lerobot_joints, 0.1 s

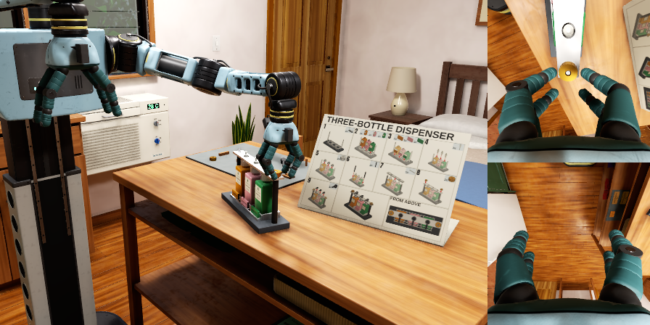R joints 115 21 -101 65 -69 98 133, 556 -126 382, 0 0 -100, 0 100 0, 112, tips 19 -66 131, 19 66 131, -19 66 131, -19 -66 131. L joints 71 36 -59 49 -114 94 79, 607 360 172, 0 0 -100, 33 95 0, 33, tips 18 25 131, 19 -25 131, -19 -24 131, -19 24 131. Torso joints 796. Base. Camera 1353 -445 548, -70 64 -31, 67 74 1
{"right_j1.pos": 114.7, "right_j2.pos": 21.4, "right_j3.pos": -100.7, "right_j4.pos": 64.7, "right_j5.pos": -68.8, "right_j6.pos": 98.4, "right_j7.pos": 132.9, "right_grip.pos": 100, "right_thumb_x.pos": 18.6, "right_thumb_y.pos": -65.9, "right_thumb_z.pos": 131.1, "right_index_x.pos": 18.6, "right_index_y.pos": 65.7, "right_index_z.pos": 131.2, "right_middle_x.pos": -18.6, "right_middle_y.pos": 65.7, "right_middle_z.pos": 131.2, "right_ring_x.pos": -18.6, "right_ring_y.pos": -65.7, "right_ring_z.pos": 131.2, "left_j1.pos": 71.4, "left_j2.pos": 35.6, "left_j3.pos": -58.7, "left_j4.pos": 48.6, "left_j5.pos": -114.4, "left_j6.pos": 94.4, "left_j7.pos": 78.8, "left_grip.pos": 30, "left_thumb_x.pos": 18.4, "left_thumb_y.pos": 24.5, "left_thumb_z.pos": 131.0, "left_index_x.pos": 18.6, "left_index_y.pos": -24.7, "left_index_z.pos": 131.2, "left_middle_x.pos": -18.6, "left_middle_y.pos": -24.3, "left_middle_z.pos": 130.9, "left_ring_x.pos": -18.6, "left_ring_y.pos": 24.2, "left_ring_z.pos": 130.8, "t1.pos": 795.6, "forward.pos": 0.0, "left.pos": 0.0, "turn_left.pos": 0.0}

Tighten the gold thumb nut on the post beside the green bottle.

{"right_j1.pos": 114.7, "right_j2.pos": 21.4, "right_j3.pos": -100.7, "right_j4.pos": 64.7, "right_j5.pos": -68.8, "right_j6.pos": 98.4, "right_j7.pos": 132.9, "right_grip.pos": 100, "right_thumb_x.pos": 18.6, "right_thumb_y.pos": -65.8, "right_thumb_z.pos": 131.2, "right_index_x.pos": 18.6, "right_index_y.pos": 65.7, "right_index_z.pos": 131.2, "right_middle_x.pos": -18.6, "right_middle_y.pos": 65.7, "right_middle_z.pos": 131.2, "right_ring_x.pos": -18.6, "right_ring_y.pos": -65.7, "right_ring_z.pos": 131.2, "left_j1.pos": 70.5, "left_j2.pos": 36.1, "left_j3.pos": -56.1, "left_j4.pos": 48.0, "left_j5.pos": -116.5, "left_j6.pos": 94.5, "left_j7.pos": 114.6, "left_grip.pos": 29, "left_thumb_x.pos": 18.4, "left_thumb_y.pos": 24.4, "left_thumb_z.pos": 130.9, "left_index_x.pos": 18.6, "left_index_y.pos": -25.1, "left_index_z.pos": 131.4, "left_middle_x.pos": -18.6, "left_middle_y.pos": -24.3, "left_middle_z.pos": 130.9, "left_ring_x.pos": -18.6, "left_ring_y.pos": 24.5, "left_ring_z.pos": 130.9, "t1.pos": 795.6, "forward.pos": 0.1, "left.pos": -0.1, "turn_left.pos": 0.0}
